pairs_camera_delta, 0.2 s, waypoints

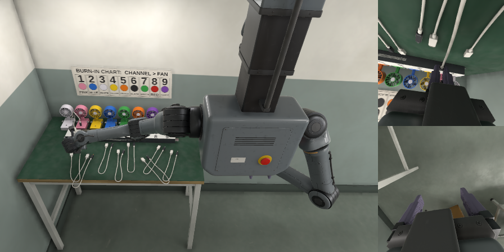R 391 274 1459, -7 77 63, 100 1 9, 94. L -610 109 1497, -16 9 98, -99 3 -16, 11. Base. Camera 1133, 7 -77 -63

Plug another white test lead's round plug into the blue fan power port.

R: position x=+2 y=-1 z=+0 | L: position x=+47 y=-20 z=+9 rotation rx=-5.6 ry=+1.4 rz=+0.0 grip=-11 | base forward=+0 left=+0 turn_left=+0.0
